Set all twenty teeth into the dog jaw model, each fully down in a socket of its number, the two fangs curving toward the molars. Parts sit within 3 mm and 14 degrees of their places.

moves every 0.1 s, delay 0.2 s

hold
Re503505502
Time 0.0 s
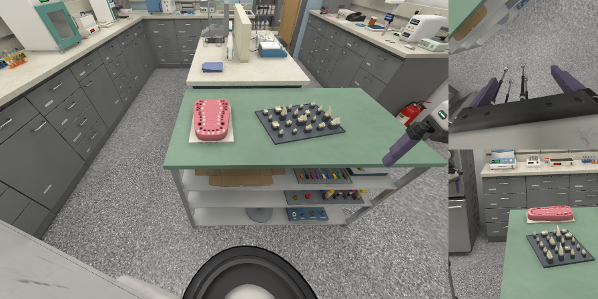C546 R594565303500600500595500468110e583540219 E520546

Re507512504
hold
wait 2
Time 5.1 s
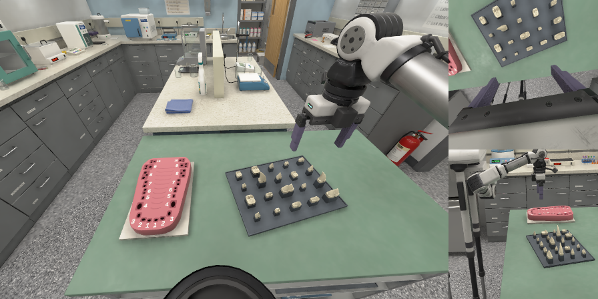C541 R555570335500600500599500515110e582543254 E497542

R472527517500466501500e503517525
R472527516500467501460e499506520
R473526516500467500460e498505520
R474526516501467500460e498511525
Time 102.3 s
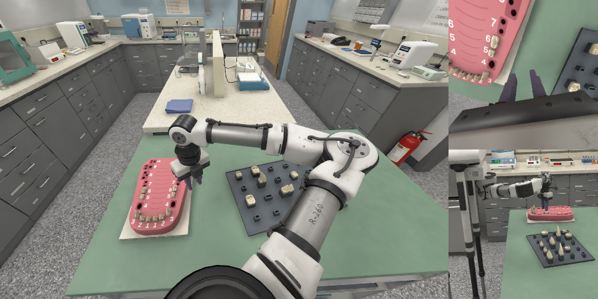C541 R475621341500600500574500567028e561561311 E497542

R567500495500474500500e534511443
R567501495500473500500e529514443
R568500495500473499500e523513445
R568500495500474499500e518512447
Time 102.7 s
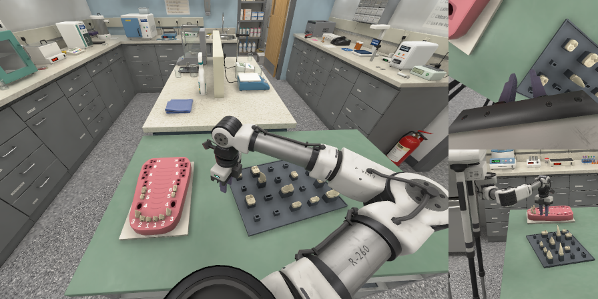C541 R507620340500600500540500591028e581567283 E497542

R568500495500474499500e513512451
R568501496500473499500e509509455
R568503496500474499500e506508459
R564506496500477500500e504510464
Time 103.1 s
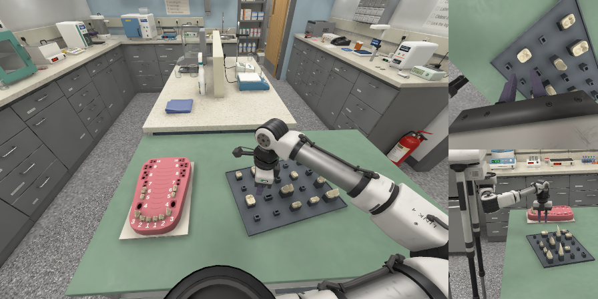C541 R531621338500600500509500600028e587572267 E497542

R558509496500481500500e502510472
R543514497500488499500e501509481
R527518498500494499500
R512517499
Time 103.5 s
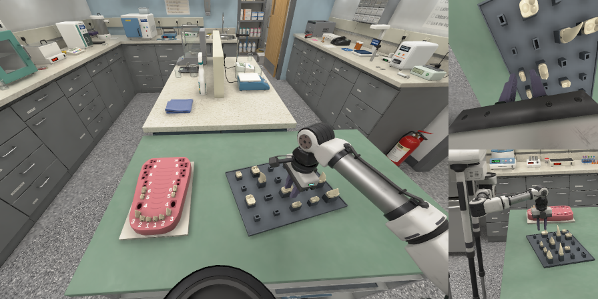C541 R560624337500600500474500597028e589577250 E497542

R504513500
R500506501
hold
hold
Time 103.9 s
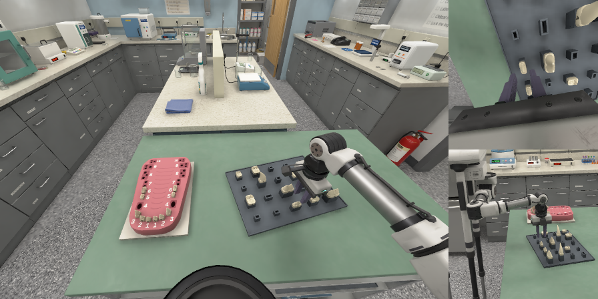C541 R565629336500600500471500596028e589579249 E497542

R500500500
R500502500
R501509500
R502517500501500500500
R503523499
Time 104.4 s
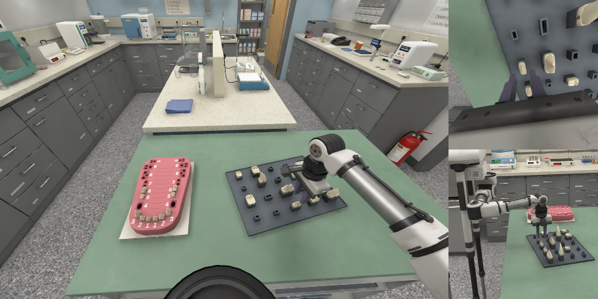C541 R565630336501600500472500596028e589580249 E497542

R502525499
R500520500e500506498
R500513500e500501499
R500506500500500499500e500501500
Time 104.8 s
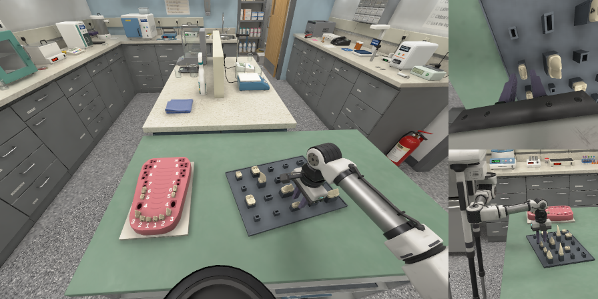C541 R566638336501600501472499596028e589585248 E497542

hold
hold
R500499500500500500472
hold
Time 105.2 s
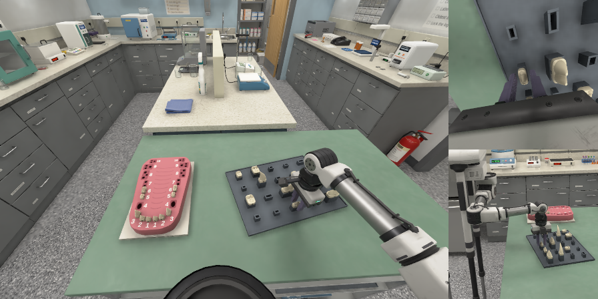C541 R565642336501600501472500596028e589585248 E497542

hold
hold
hold
hold
hold
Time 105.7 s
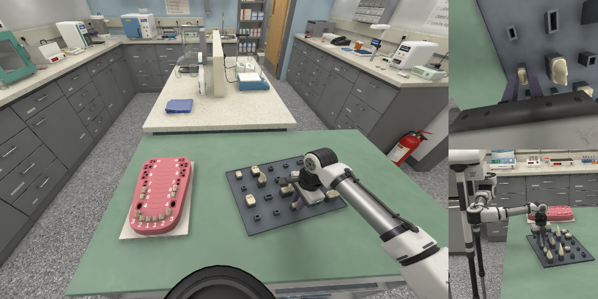C541 R565642336501600501472500596016e589585248 E497542

hold
R500491500
R500479500
R499464501500501500500
R495455501500502500500e501477505
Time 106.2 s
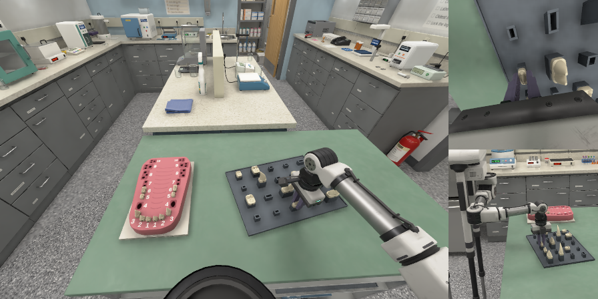C541 R565641336501600501472500596015e589585248 E497542

R480455503500507500500
R463461505499512500500e500476518
R447473507499518501500e498481529
R439483508500522501500e496481534
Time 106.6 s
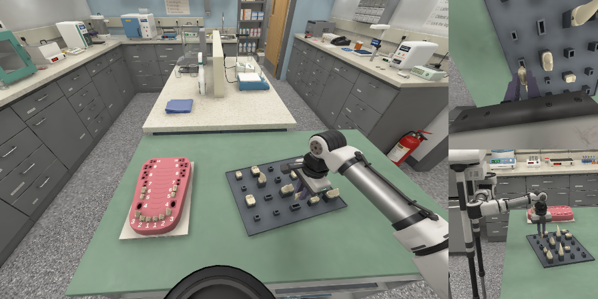C541 R560622337501600501478499598015e589575252 E497542

R435492509500524500500
R433497509500525500500
R433499509500525501500e487488549
R433500508500525501500e483484550
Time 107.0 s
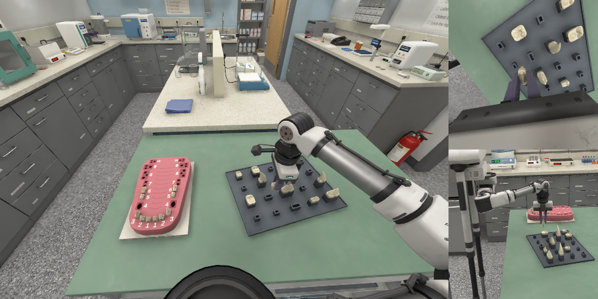C541 R535616340502600500509499600015e586568269 E497542

R433500508500525501500e478485553
R433500509500525501500e473487555
R433500509500525501500e468486554
R433500509500525501500e463486553
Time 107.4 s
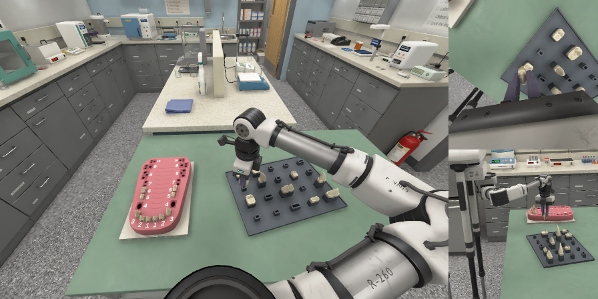C541 R508616343502600500542499591015e577562290 E497542

R434500509501525500500e457487552
R434500510501525500500e454488549
R433500509500525500500e451489545
R433500509500525501500e446490541
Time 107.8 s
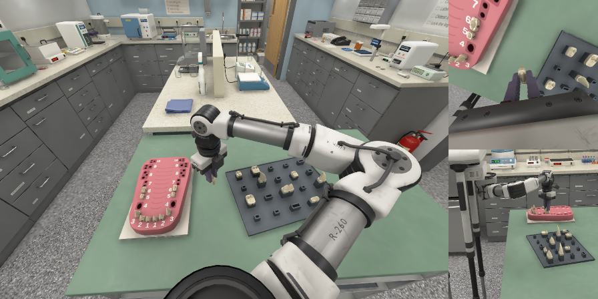C541 R483616345502600500568499573015e565557306 E497542

R433500509500525501500e444491536
R433500510501525501500e442494532
R434502510501525500500e440496528
R435504510501524500500e440498523
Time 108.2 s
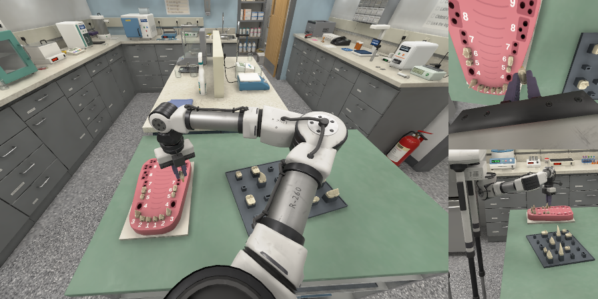C541 R452616349501600500591499542015e536552326 E497542

R439507509501519500500e443502518
R447511508501514501500e450507514
R464517506500508501500e466509509
R481521503e482511506
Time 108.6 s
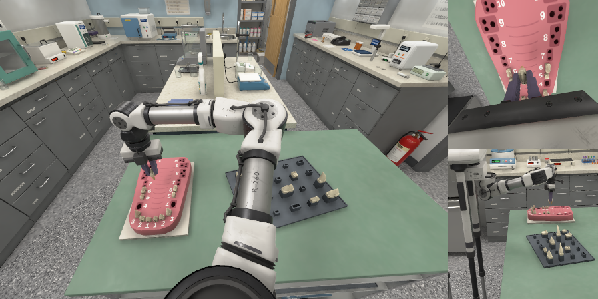C541 R429617351501600500599499515015e517552333 E497542

R494519502
R499514501
hold
hold
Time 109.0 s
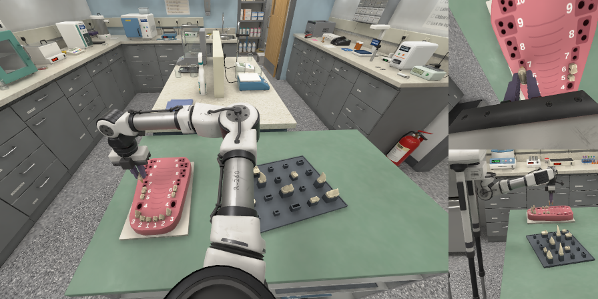C541 R419625353501600500600499508015e507557336 E497542

hold
R500507501
R500514501501500500500
R500518500
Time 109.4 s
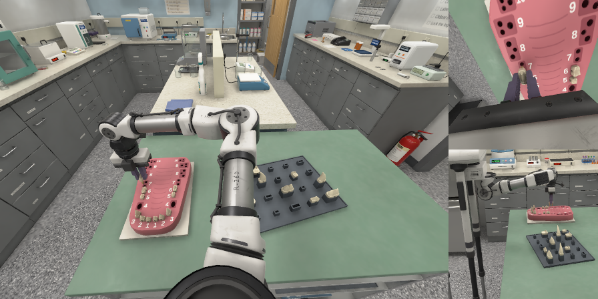C541 R419626353500600500600500508015e508557336 E497542

R500517500
R500515500
R500512500
R500507500
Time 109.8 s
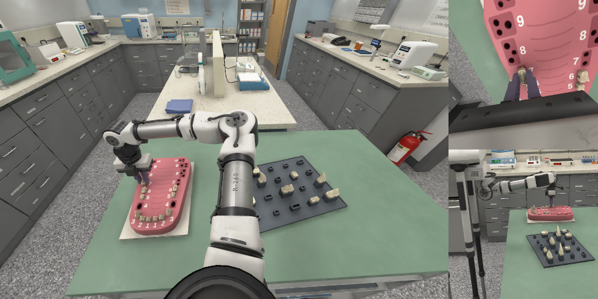C541 R419633353500600501600499508015e507561337 E497542

R500503500
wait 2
R500503500500500500510
R500503500500500500508
hold
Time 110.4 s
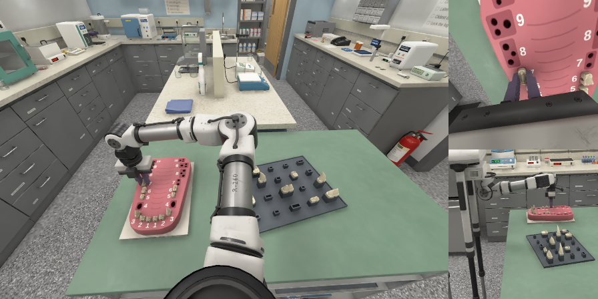C541 R419635353500600501600500508015e507562337 E497542

hold
hold
hold
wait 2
R500490500e501491498
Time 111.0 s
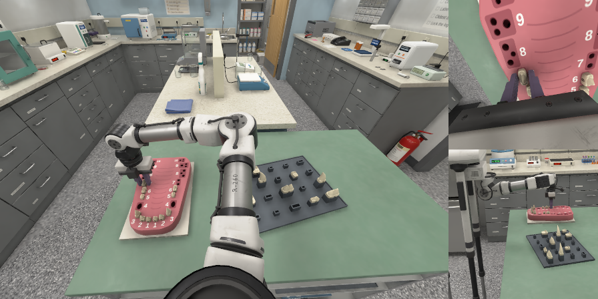C541 R419636353500600501600500508023e507563337 E497542

R501479500
R505470500
R513470499500498500505
R532476498500494500500e531485491
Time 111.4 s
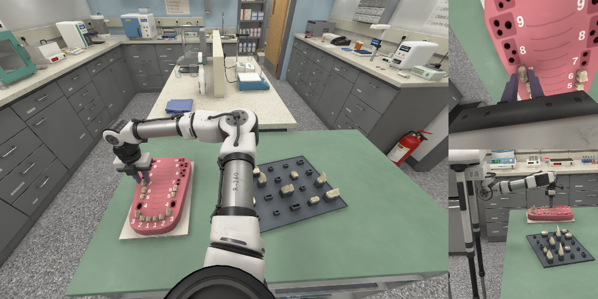C541 R419630353500600501600500508023e508560336 E497542

R551483495499488500500e549488486
R565490494499483500500e561495481
R569494493500478500500e563499476
R571498493500476500500e564502470
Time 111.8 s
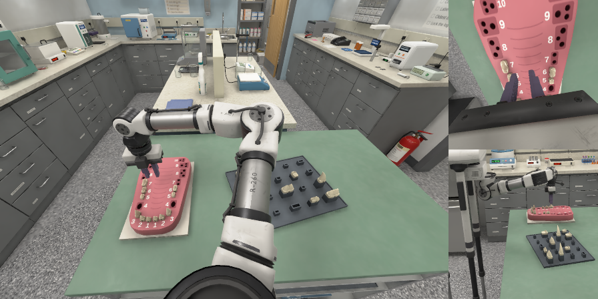C541 R434621352500600501598500519028e520554333 E497542

R571500493500476500500e562504465
R572500494499476500500e559507461
R572500494499476499500e556508457
R572501494500476499500e552510453
